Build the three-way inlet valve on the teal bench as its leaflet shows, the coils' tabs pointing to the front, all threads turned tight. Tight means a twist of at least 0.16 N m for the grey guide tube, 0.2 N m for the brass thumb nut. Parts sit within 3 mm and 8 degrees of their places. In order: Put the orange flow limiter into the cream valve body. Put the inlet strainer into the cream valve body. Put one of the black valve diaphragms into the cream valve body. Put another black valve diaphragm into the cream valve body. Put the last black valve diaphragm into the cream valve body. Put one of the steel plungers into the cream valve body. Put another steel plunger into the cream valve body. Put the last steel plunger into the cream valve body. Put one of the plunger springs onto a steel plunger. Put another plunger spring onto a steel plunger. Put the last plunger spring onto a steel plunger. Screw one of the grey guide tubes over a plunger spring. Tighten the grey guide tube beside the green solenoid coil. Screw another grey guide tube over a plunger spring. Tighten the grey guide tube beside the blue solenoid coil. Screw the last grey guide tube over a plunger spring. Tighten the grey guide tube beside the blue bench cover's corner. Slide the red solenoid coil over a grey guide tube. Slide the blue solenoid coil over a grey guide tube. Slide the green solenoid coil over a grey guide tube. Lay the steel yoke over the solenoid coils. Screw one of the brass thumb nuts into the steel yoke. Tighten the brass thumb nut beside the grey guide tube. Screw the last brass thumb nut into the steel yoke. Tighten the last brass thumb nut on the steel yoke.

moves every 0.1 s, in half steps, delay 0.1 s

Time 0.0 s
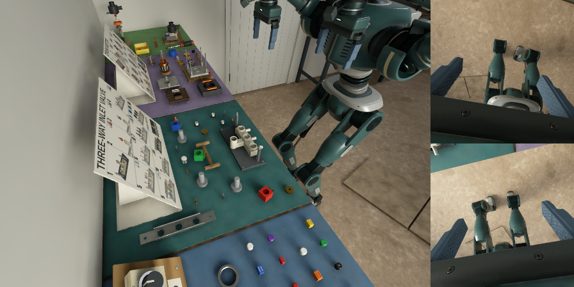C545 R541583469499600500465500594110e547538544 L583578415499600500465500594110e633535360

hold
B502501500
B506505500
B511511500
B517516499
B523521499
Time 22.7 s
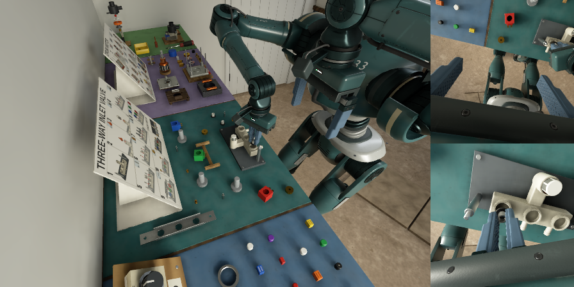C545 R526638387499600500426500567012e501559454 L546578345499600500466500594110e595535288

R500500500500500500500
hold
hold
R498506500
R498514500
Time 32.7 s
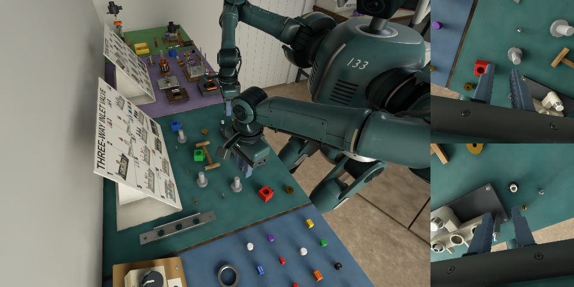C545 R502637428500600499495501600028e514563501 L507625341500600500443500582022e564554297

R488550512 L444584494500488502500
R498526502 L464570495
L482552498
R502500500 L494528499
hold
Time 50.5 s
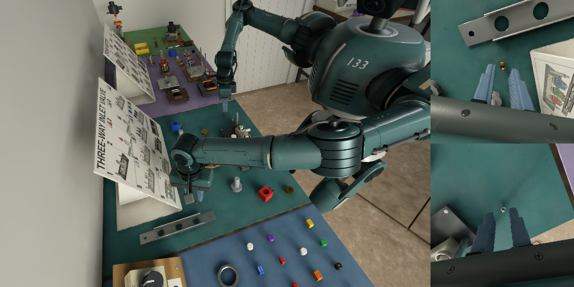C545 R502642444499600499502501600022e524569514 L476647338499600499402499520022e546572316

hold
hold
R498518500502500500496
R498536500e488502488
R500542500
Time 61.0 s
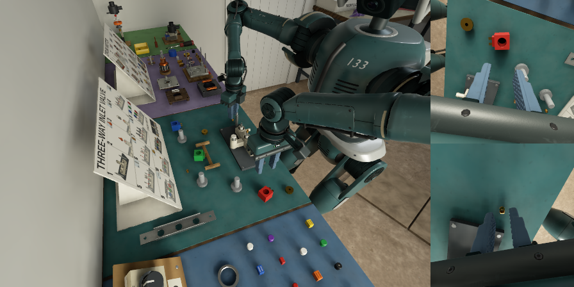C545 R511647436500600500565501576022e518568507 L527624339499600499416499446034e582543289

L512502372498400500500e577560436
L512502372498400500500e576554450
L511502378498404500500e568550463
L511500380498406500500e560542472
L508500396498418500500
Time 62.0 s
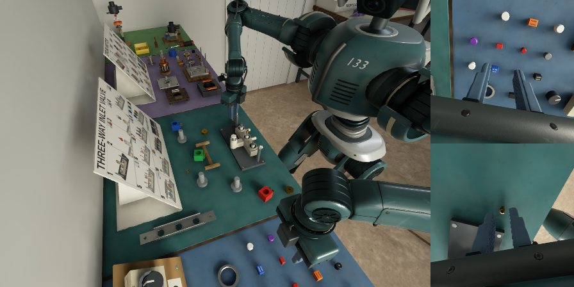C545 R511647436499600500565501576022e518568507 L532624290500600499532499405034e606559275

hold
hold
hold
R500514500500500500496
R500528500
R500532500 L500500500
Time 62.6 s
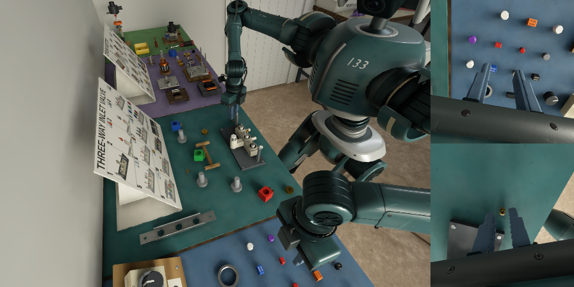C545 R511650436499600500565501576018e517569507 L532624290500600499533499405034e606559275

R500526500
R500516500
hold
hold
R500500500500500498489
hold
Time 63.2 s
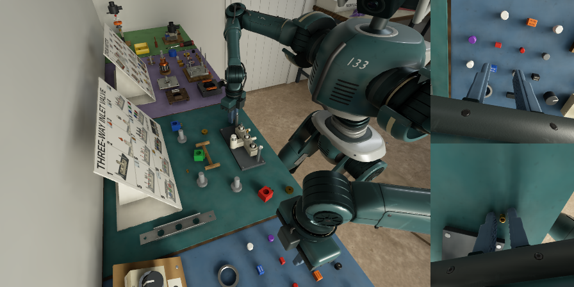C545 R511653436499600500565501576018e516570506 L532624290500600499532499405034e606559275

hold
hold
hold
hold
R492476487500498500500
R480454469500496500500
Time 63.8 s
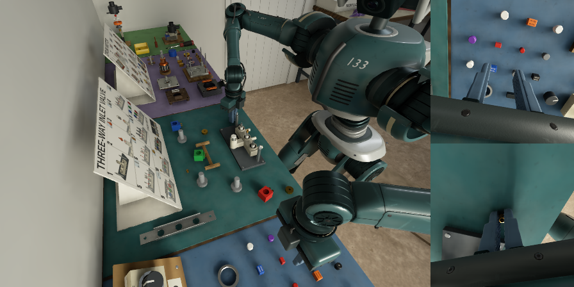C545 R510652435500600500565500576008e516570505 L532624290500600499532499405034e606559275

R467442445500494502500
R463442428500490500500e464462437
R483436421500488500500e467454433
R514432425500486500500
R549438438500486500500
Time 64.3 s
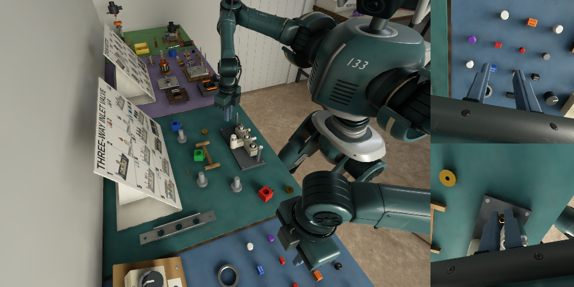C545 R506635418499600500558500581008e508560491 L532624290500600499532499405034e606559275

R567454457500488500500
R556486473498492500500
R536512487
R515516494
R504508499
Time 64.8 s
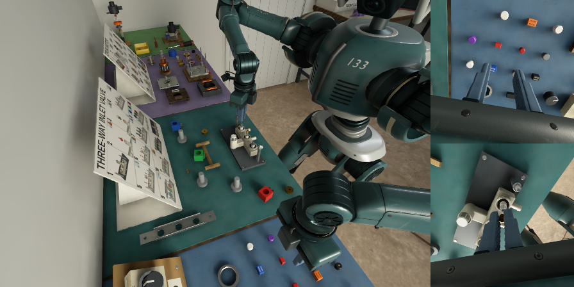C545 R518632412499600499553501585008e506557484 L532624290500600499532499405034e606559275

hold
hold
R500508500
R500516500
R500520500
R500518500
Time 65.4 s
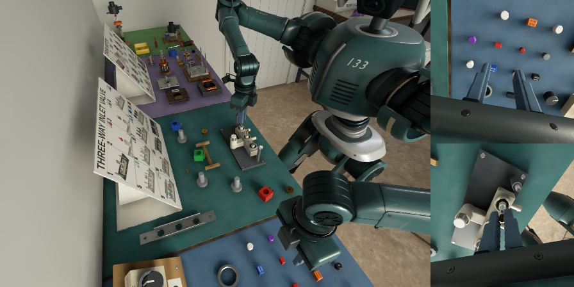C545 R518634412499600499553501585008e506559483 L532624290500600499532499405034e606559275

R500514500
R500510500
R500506500
hold
hold
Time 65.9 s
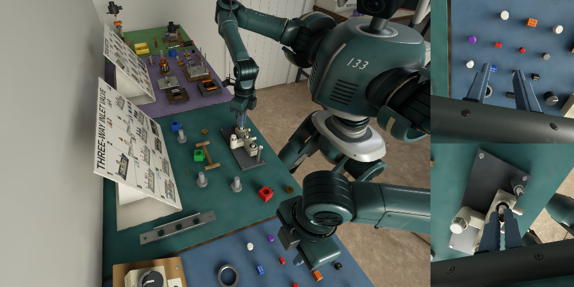C545 R518637412499600499553501585008e505560483 L532624290500600499532499405034e606559275

R500502500502500500510
hold
R500502500500500500500
hold
R500484500
R500458500e509474505
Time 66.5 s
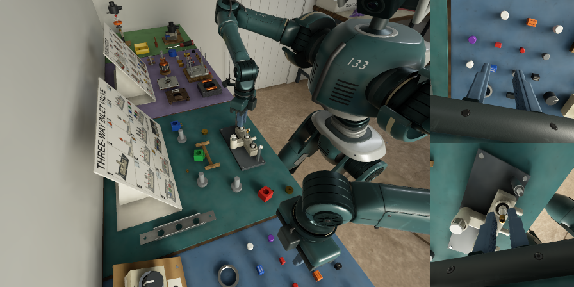C545 R518637412499600500553501585018e505560483 L532624290500600499532499405034e606559275

R488446482500512500500
R470454453500532500500
R451480429500550500504
R439514419500560500500
R429536417500556500500
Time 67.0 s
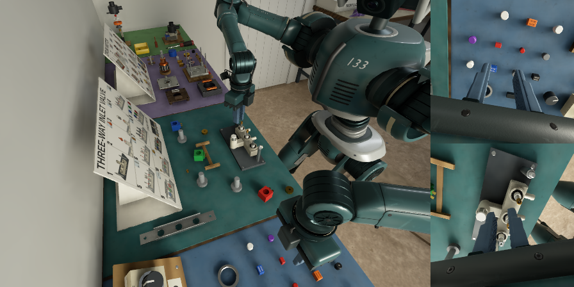C545 R511628401499600500573501569022e504555472 L532624290500600499532499405034e606559275

R416538420500546500500e483522417
R409532427500534500500e489524422
R404526432500530502500e492530424
R402526434500530502500e497536423
R400526434498530502500e501540417
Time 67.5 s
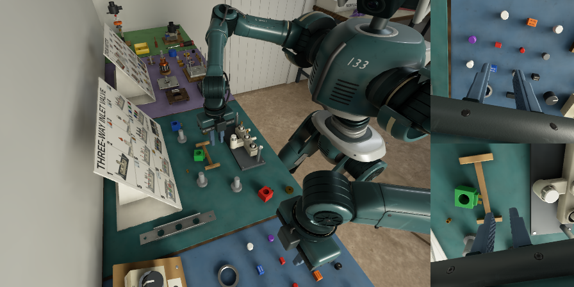C545 R488636381500600500593500538022e501563451 L532624290500600499532499405034e606559275

R406530436498530502500e508542414
R417534444500528502500
R439536459500520502500
R465538479
R483530492
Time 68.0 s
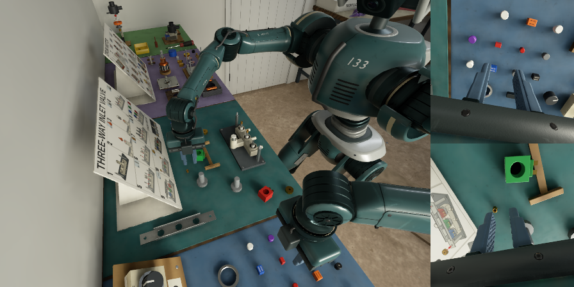C545 R469643367501600500599500516022e504574431 L532624290500600499532499405034e606559275

R494516499
hold
hold
hold
R500516500500500500496
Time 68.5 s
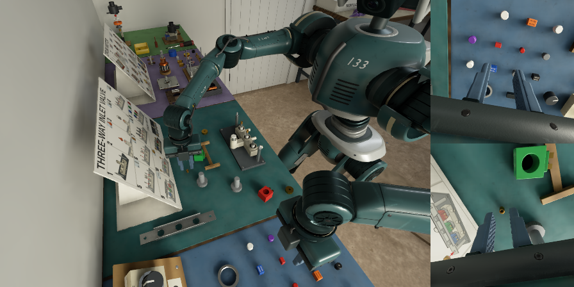C545 R467646367500600499599500516022e504575431 L532624290500600499532499405034e606559275

R500530500
R500534500
R500526500
R500514500
hold
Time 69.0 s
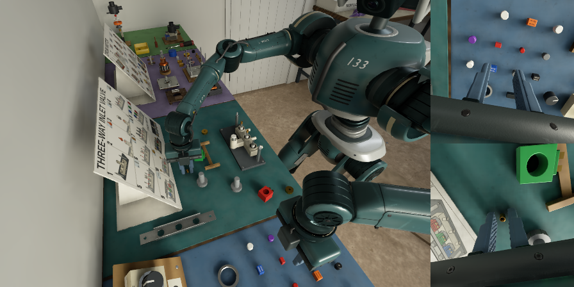C545 R467653367500600499599500516018e504579430 L532624290500600499532499405034e606559275

hold
R500500500500500500489
hold
hold
hold
hold
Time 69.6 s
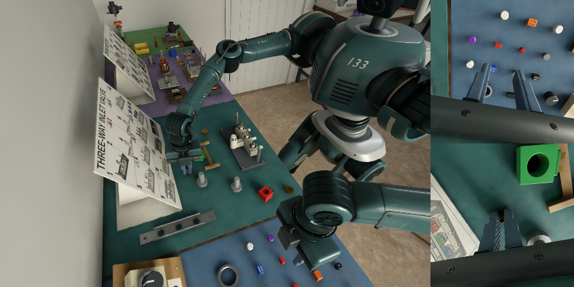C545 R467653367500600499599500516008e504579430 L532624290500600499532499405034e606559275

hold
R518484504500498500500
R537466511500494500500
R567460523500482500500
R592464533500470500500
R608468537500466500500
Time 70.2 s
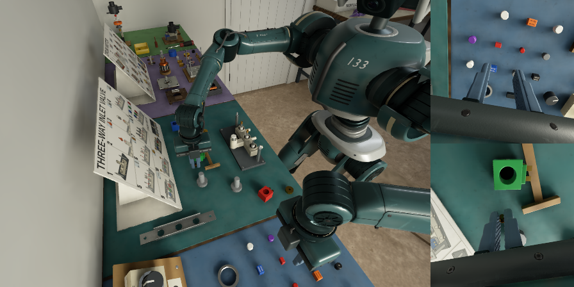C545 R480646371499600499596501528008e501570441 L532624290500600499532499405034e606559275

R612468540500468500500
R614468540500468498500
R612466538500466498500e505456537
R610458535502456498500
R604452535502446498500
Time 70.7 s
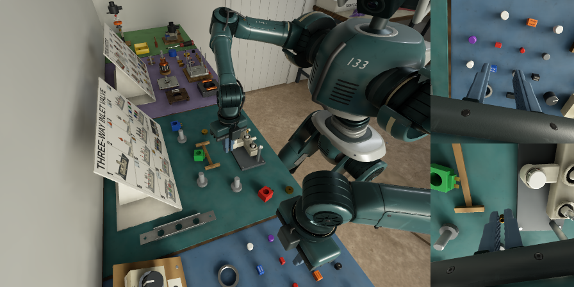C545 R509637382499600499582501557008e502558453 L532624290500600499532499405034e606559275

R591452531502438498500
R575460525500438498500
R550488515500458498500
R527512508
R512518504
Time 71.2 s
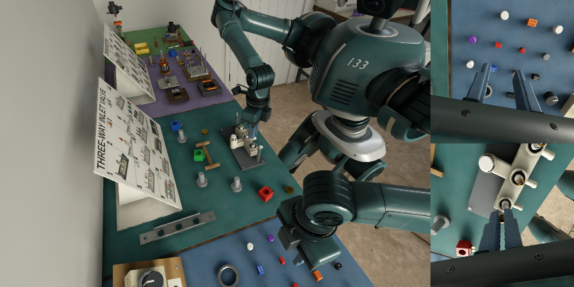C545 R526631388499600499553501585008e503555456 L532624290500600499532499405034e606559275

hold
hold
hold
R500508500
R500516500
R500520500
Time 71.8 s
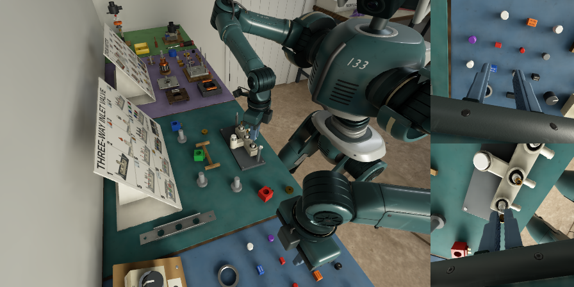C545 R526633388500600500553500585008e502556455 L532624290500600499532499405034e606559275

R498518500
R500514500
R500510498
R500506500
hold
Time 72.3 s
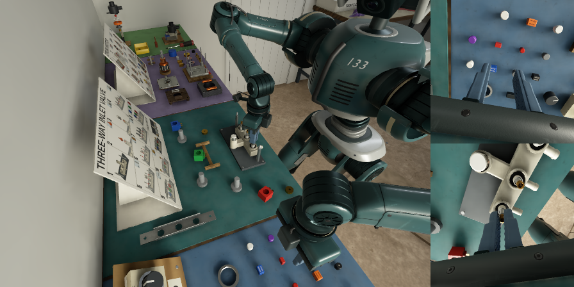C545 R526637388500600500553500585008e502558455 L532624290500600499532499405034e606559275

hold
R500502500
R500502500500498500510
hold
hold
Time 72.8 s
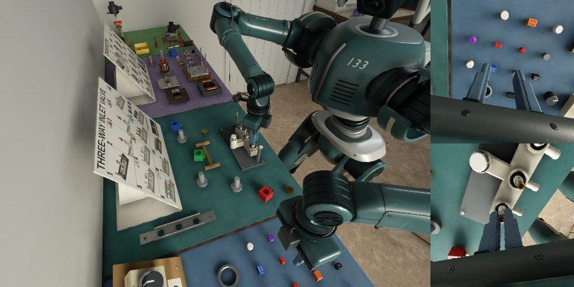C545 R526637388500600500553501585015e502558455 L532624290500600499532499405034e606559275

hold
R500498500
R500476498
R499450496e510468503
R489442476500482500500
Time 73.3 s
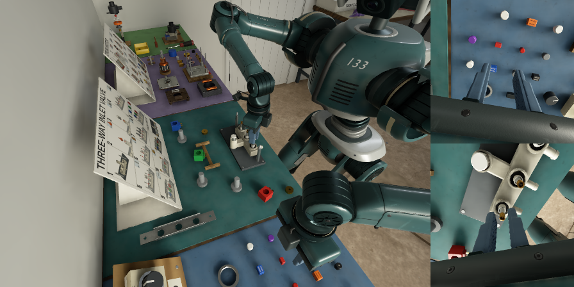C545 R526632387500600500553500585018e502555455 L532624290500600499532499405034e606559275

R478454453500458500500
R467484429500432500500
R459514416500416500516
R456532407500406500500
R455538403500404502500
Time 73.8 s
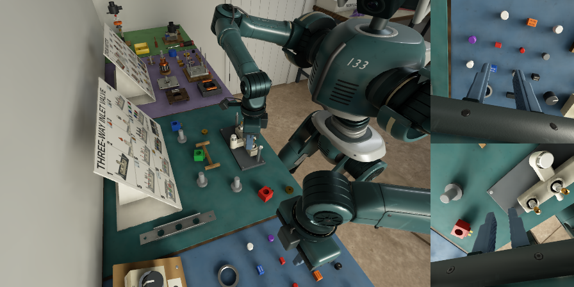C545 R518629369500600500495500600028e503560441 L532624290500600499532499405034e606559275

R458536409500412502500
R465532420498422500500
R474524442498442500500
R481516461500462502500
R489508480500480502500
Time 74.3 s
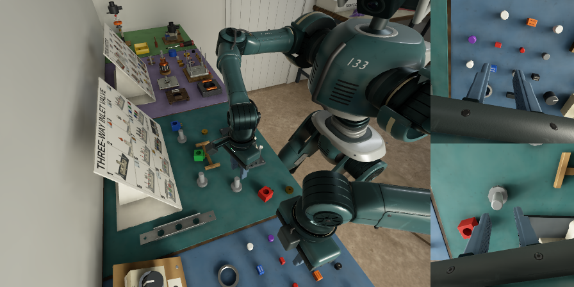C545 R509636351500600500438500578034e507569425 L532624290500600499532499405034e606559275

R495504493
hold
hold
R500522500498500500493
R500546500
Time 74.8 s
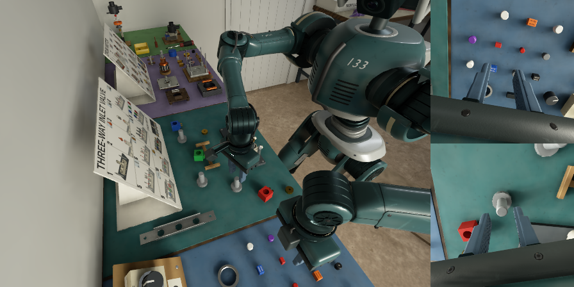C545 R509638350500600500437500577030e507571424 L532624290500600499532499405034e606559275

R500554500
R500544498500500502500
R502526500
hold
hold
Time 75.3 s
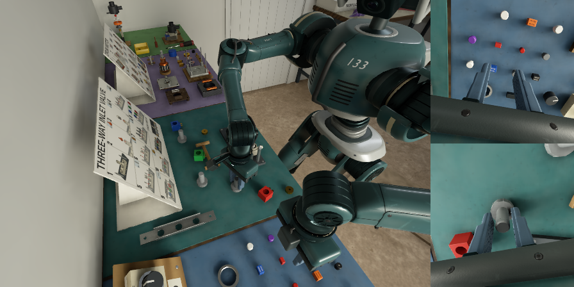C545 R509647350499600499437500577027e507576424 L532624290500600499532499405034e606559275

R498500500500500500484
hold
R500500500
hold
hold
R500500500500500500493
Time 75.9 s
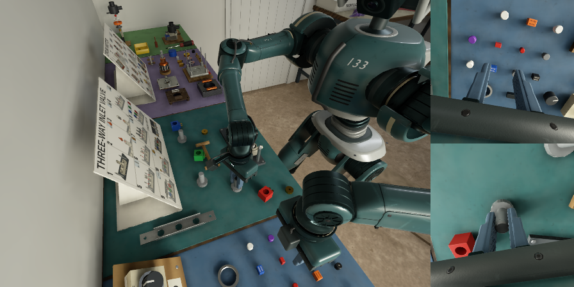C545 R509647350499600499437500577017e507576424 L532624290500600499532499405034e606559275

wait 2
R501476506e497480510
R504452517500498500500e493462521
R510442542500488500500
R519450567500478498500
R522454586500474498500
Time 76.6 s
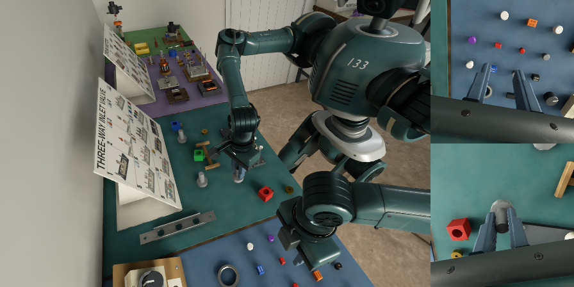C545 R511637358499600499431500572017e504568432 L532624290500600499532499405034e606559275

R526460592500472500500
R525462594502472500500
R525464594502472500500
R525464594502472498500
R526464592502472498500
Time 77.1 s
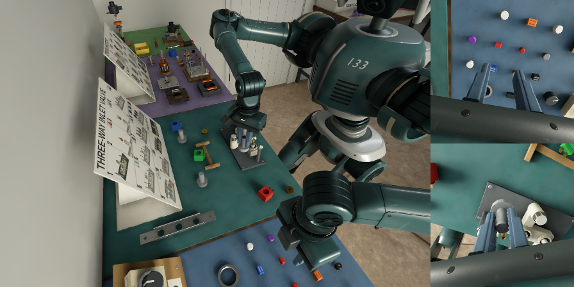C545 R517627382499600499415500553017e501561455 L532624290500600499532499405034e606559275

R524470586502472498500
R520482575500474500500e510488572
R515502555500484500500
R508516531
R504516515
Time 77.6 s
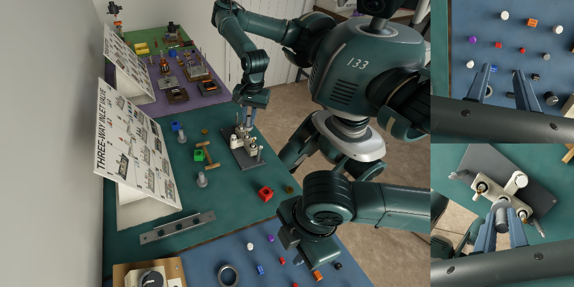C545 R522625399499600499407500538017e502559471 L532624290500600499532499405034e606559275

hold
hold
hold
R500508498502498500500
R498516498
R500524500
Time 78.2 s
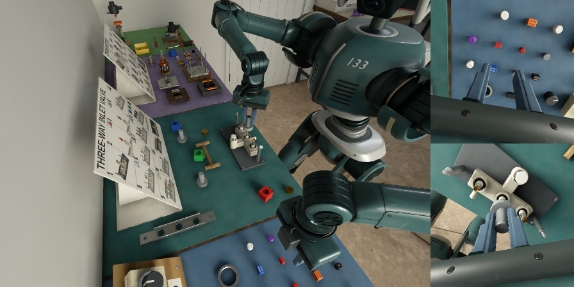C545 R522627400499600500407499537017e502560471 L532624290500600499532499405034e606559275

R500526500
R500528500
R500528500
R500530500
R500528500
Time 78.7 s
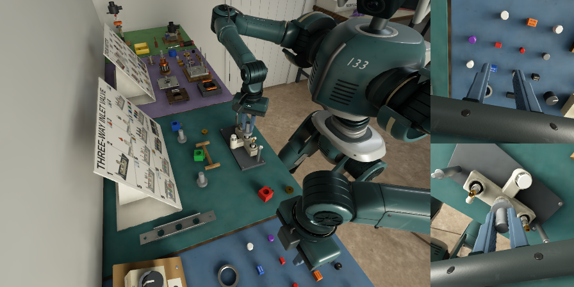C545 R522634400499600500407499537017e501564470 L532624290500600499532499405034e606559275

R500520500
R500512500
R500506500
hold
hold
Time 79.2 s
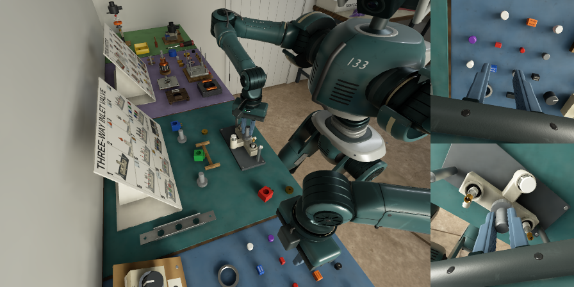C545 R522637400499600500407499537017e501566470 L532624290500600499532499405034e606559275

R500502500500546500500e500496500
R500504500500590500500
R500504500500612500500
R500504500498616500500e502494500
R500504500498616500500
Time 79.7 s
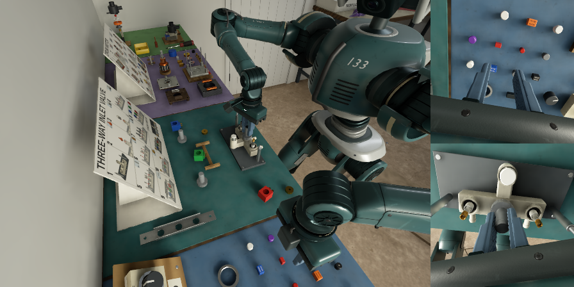C545 R522637400499600500453500588017e501565470 L532624290500600499532499405034e606559275

R500504500500616500500
R500504500500614500500
R500504500500614500500
R500504498500614500500e498498498
R500504498500614500500
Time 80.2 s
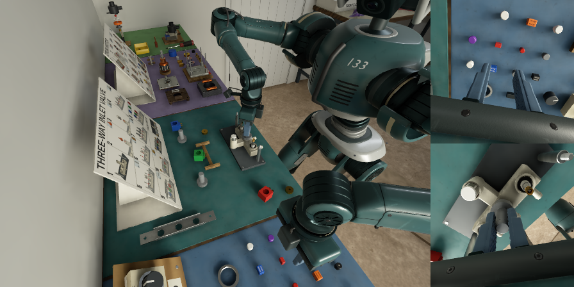C545 R522637400499600500551500586017e501565470 L532624290500600499532499405034e606559275

R500504498500614500500e501492496
R500504498500614500500
R500504498500616500500
R500504498500614500500
R500504498500616500500e501494496
